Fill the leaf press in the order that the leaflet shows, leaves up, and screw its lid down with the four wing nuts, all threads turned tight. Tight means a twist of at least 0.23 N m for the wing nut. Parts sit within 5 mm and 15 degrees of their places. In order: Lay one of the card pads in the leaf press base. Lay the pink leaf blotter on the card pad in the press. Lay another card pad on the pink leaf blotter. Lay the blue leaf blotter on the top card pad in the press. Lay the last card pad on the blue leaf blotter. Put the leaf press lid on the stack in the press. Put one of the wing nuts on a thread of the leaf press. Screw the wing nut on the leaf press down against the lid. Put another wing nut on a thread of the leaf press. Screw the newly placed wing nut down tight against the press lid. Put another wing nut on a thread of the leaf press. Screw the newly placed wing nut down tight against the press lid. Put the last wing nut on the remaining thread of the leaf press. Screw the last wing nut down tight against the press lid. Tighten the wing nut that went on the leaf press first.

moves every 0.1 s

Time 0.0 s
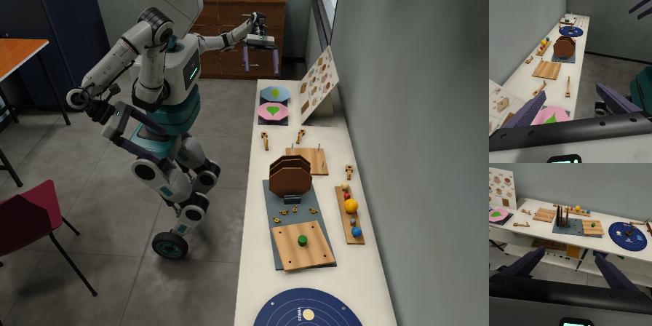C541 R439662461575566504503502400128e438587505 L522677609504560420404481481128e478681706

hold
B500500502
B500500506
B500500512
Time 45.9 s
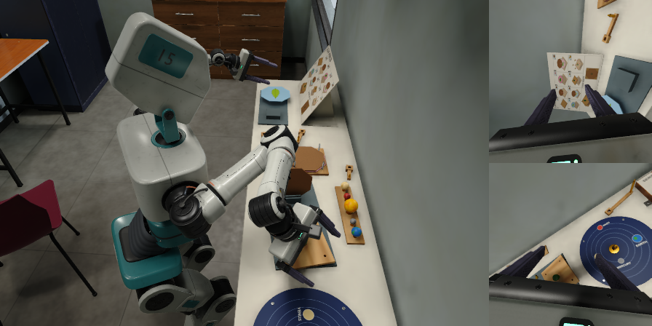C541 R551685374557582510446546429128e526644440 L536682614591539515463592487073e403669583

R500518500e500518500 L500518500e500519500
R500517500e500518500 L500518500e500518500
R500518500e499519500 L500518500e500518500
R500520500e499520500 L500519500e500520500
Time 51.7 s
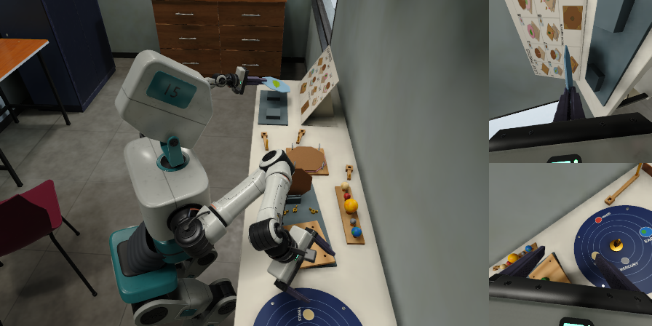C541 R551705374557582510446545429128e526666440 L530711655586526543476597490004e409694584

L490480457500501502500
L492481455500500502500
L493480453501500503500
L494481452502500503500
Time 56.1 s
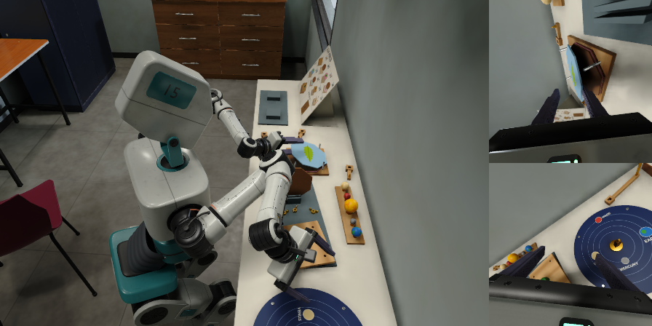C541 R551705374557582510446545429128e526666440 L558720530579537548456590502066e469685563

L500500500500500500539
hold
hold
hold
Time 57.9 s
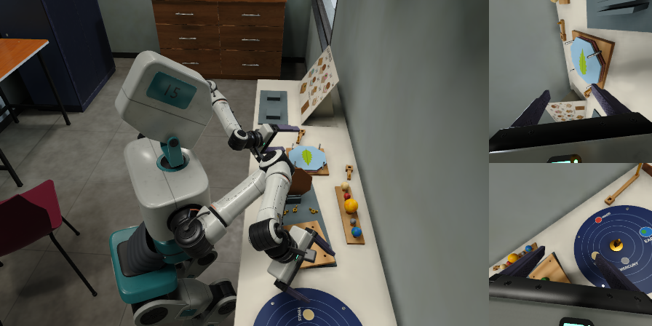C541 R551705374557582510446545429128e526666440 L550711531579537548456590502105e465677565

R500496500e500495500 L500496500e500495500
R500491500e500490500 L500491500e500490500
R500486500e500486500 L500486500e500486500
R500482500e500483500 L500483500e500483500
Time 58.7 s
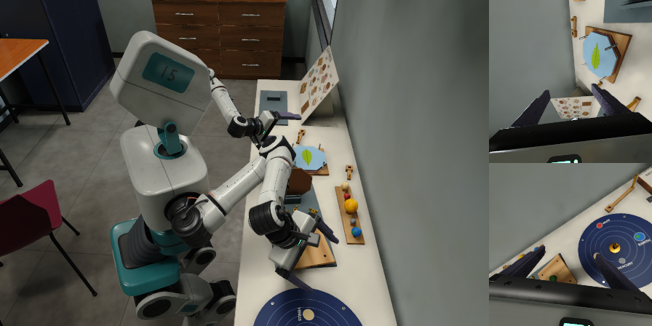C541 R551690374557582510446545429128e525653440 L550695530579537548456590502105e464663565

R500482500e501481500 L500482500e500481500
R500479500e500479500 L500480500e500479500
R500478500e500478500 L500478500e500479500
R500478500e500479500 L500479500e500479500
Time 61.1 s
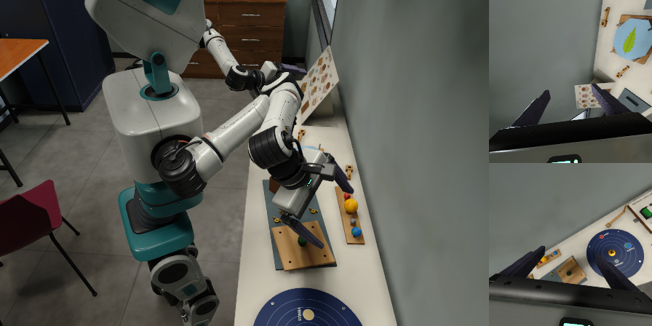C541 R551644374557582510446545429128e526604440 L550649531579538548456590502105e465615565

hold
hold
R500499500
hold
B500500493
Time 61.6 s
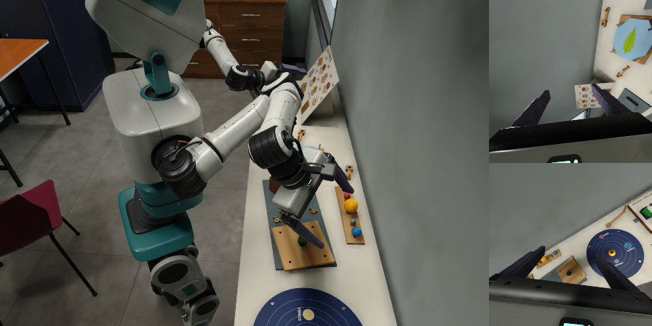C541 R551643374557582510446545429128e526604440 L550649531579537548456590502105e465615565

B500500481
R500500499 B500500466
R500500498 L501500498 B500500453
B500500442
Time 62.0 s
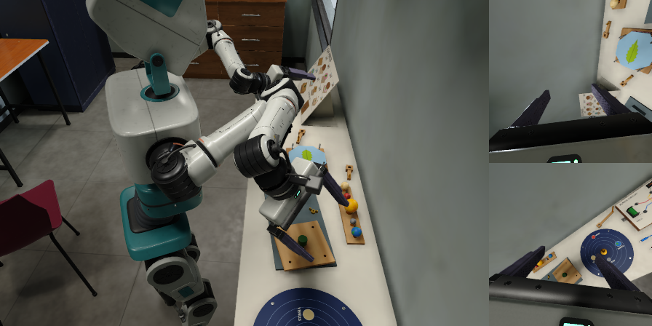C541 R544643363557582504440545434128e525604431 L557649519583537541457590506105e476615562

R499500499 B500500435
L500499499 B500500430
B500500429
L500499499500501500500 B500500431
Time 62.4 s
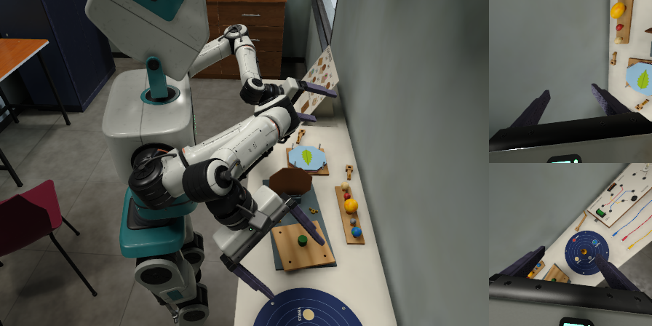C541 R523643341557582492428546448128e519604411 L570649490590538522459590515105e499615549

L500500500 B500500436
L500500501500500500500 B500500443
B500500454
R501500500 B500500467
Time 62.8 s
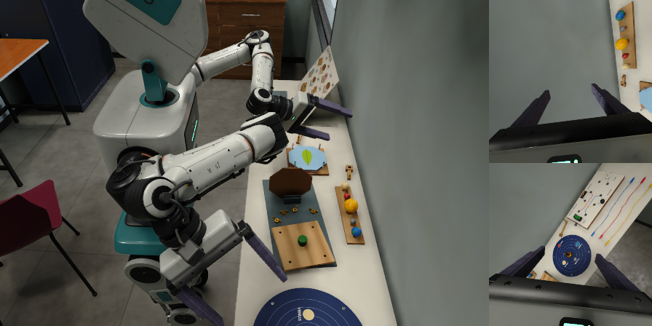C541 R503643326555582482420546462128e511604396 L575649465592538506462590522105e516615535

L500500501 B500500481
R501500501 L500500502
R501500501
hold
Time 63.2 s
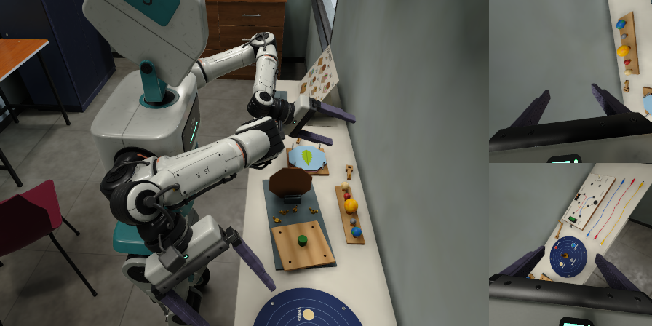C541 R499643324554582480418546465128e510604393 L576649460593538503463590523105e519615533

hold
R500500500
hold
hold
hold
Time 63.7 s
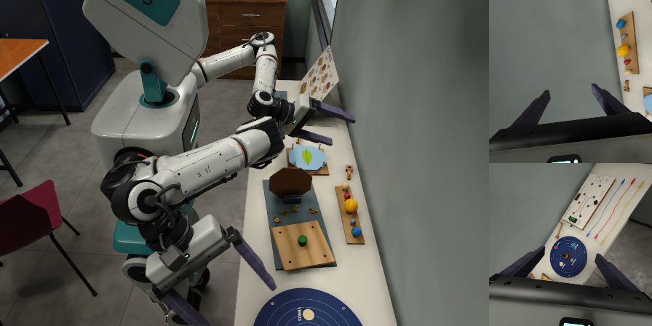C541 R500643324554582480418545465128e510604394 L576649460593538503463590523105e519615533

L494507503491496505460
L487515507481491510460
L480524511471484515460
L474532514464478520500
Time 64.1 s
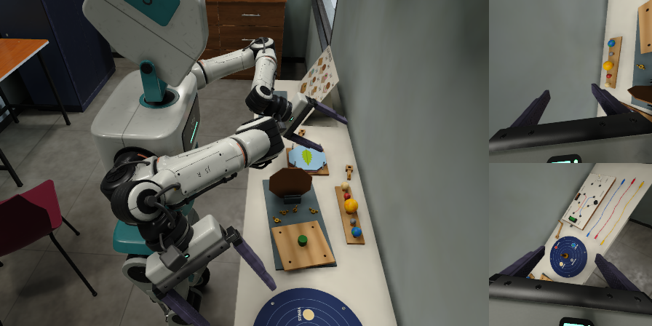C541 R499643324554582480418545465128e510604394 L569657464584555503446583485100e519620536

L470537515463473522500
L469539515465469523460
L469540515468466523460e494526512
L469542515471463523461e492522514
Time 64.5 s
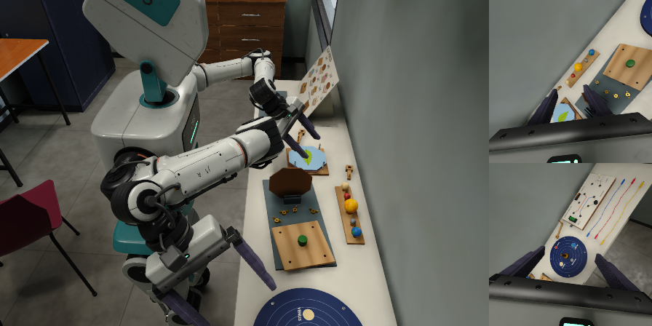C541 R500643324554582480418545465128e510604394 L557672470562579502445545430065e516633542

L468544515475461522500e491516514
L469543514479461522500e489518516
L475536512484466519500e490518511
L482527509490475514500
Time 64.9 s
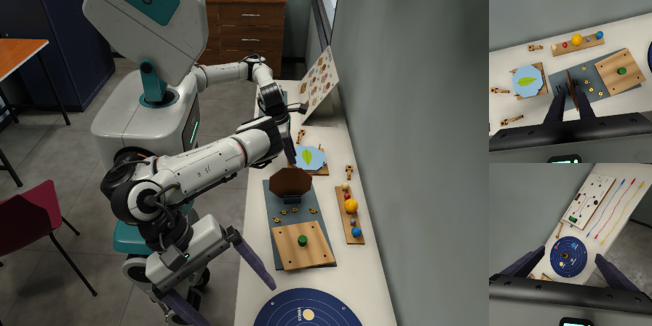C541 R499643324554582480418546465128e510604394 L543692476530595500491503400026e512641549

L490515504495486507500
L497504501
hold
hold
L500500500
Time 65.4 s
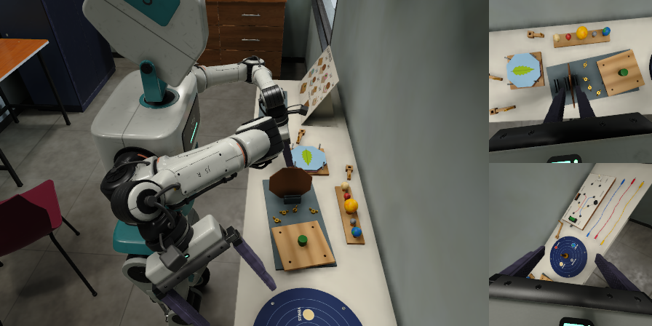C541 R499643324554582480418545465128e510604394 L541694477527596499499500400026e511644550

L500500500500500501500
hold
hold
L502508499
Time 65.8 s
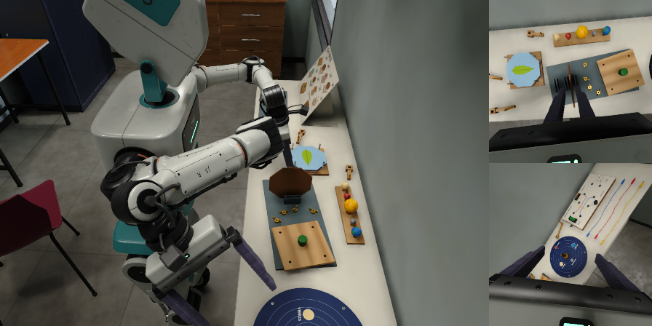C541 R499643324554582480418545465128e510604394 L541694477526597499499500400026e511644550

L504517499501501499500
L505520499
L505519499
L505519500
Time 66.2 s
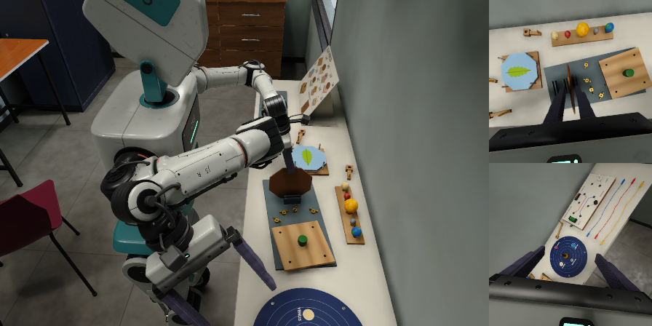C541 R499643324554582480418545465128e510604394 L543703476527596500498501400026e510647549

L505517500
L503510500
L501504500
hold
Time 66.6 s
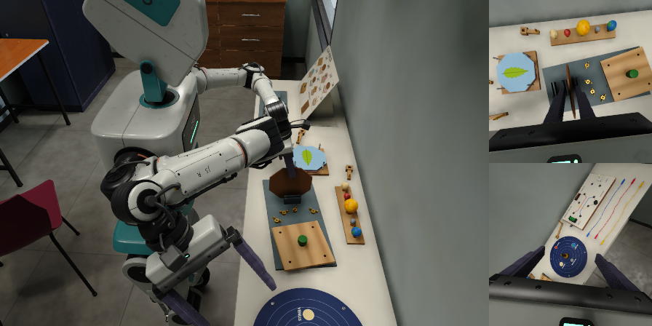C541 R499643324554582480418545465128e510604394 L545707476527596500498500400026e510649549

hold
L500500500500500500474
hold
hold
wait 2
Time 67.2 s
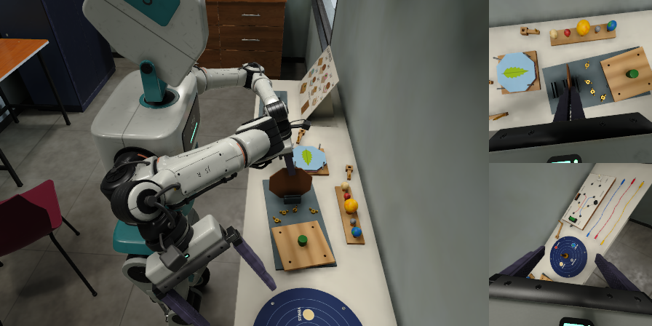C541 R499643324554582480418545465128e510604394 L545707476527596500498500400003e510649549

hold
L500495500
L500486500
L500478500
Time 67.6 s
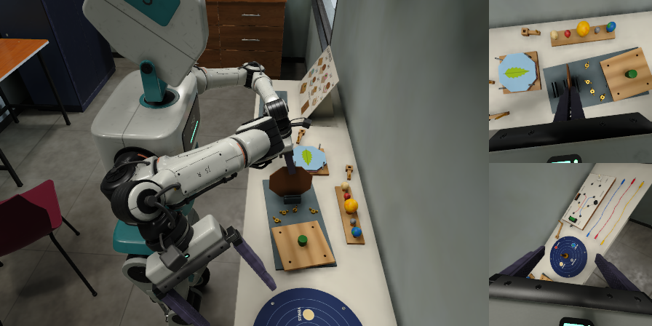C541 R500643324554582480418545465128e510604394 L545704476527596500498500400003e510648549

L500473501
L503478506507500499500
L508490515518501498500e517477479
L513500522526501497500e521468470
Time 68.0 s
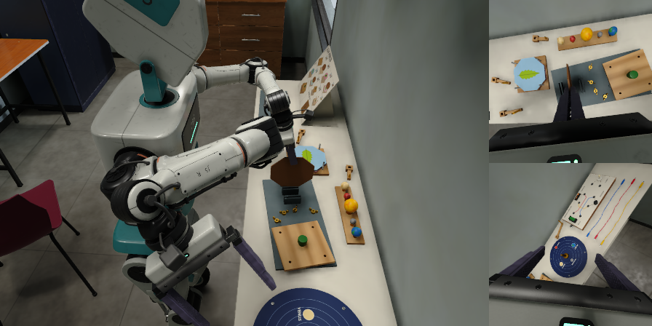C541 R499643324554582480418545465128e510605394 L546696480528595512498513401003e514641545

Re501501500 L516503527531501497500e520466465
L517505530533501497500e518467460
L519507532533500498500e515471458
L520511535532500499500e512480454
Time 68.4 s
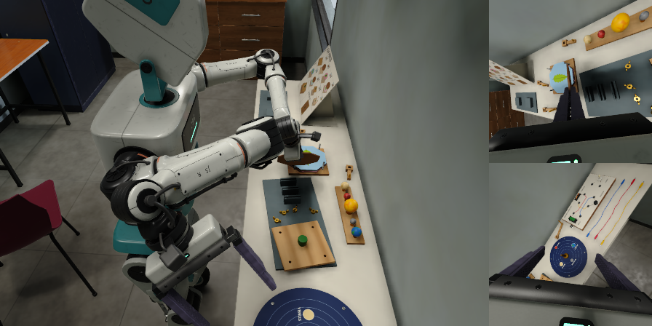C541 R499643324554582480418545465128e510605393 L554698493532577555498558419003e522627528

L522515537531499500500e509488454
L524518538527499501500e506500461
L525520537521499501500e504517474
L521522532514499501500e502522488
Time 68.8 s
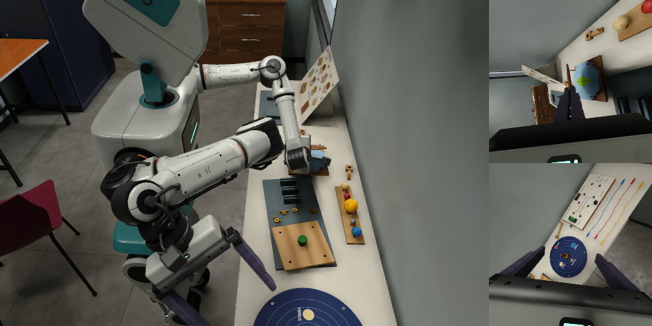C541 R499643324554582480418545465128e510605393 L565705509530548582499586450003e525628511

L516520524508500501500e500521497
L509515514e500516502
L503508506e500509504
L501502501500500500500
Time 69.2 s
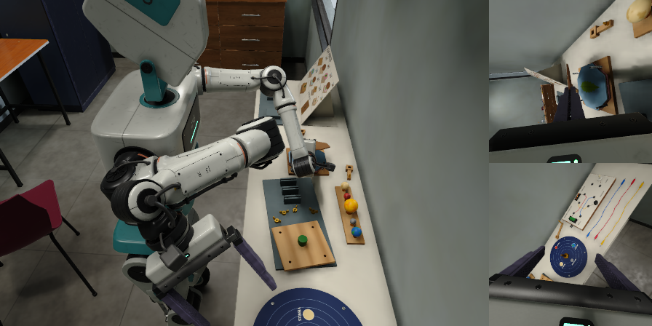C541 R500643324554582480418545465128e510604393 L569711516529542586499590456003e525634511

L499502500
hold
hold
hold
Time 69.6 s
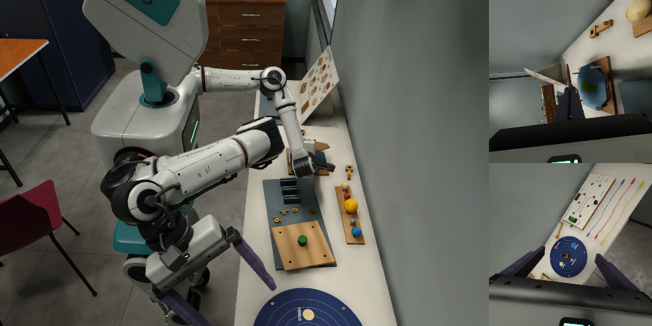C541 R499643324554582480418545465128e510605393 L569711516529542586499590456003e525635510

L500505502
L500511504
L500513505
L500512504
